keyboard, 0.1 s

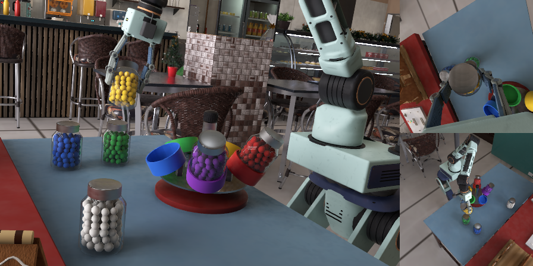R -180 154 1159, -24 97 -2, 88 23 42, 74. Base. Camera 383, 3 23 97, 99 -11 0

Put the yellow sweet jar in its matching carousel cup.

> d20 r1 s4 k2 e5 l2 x10
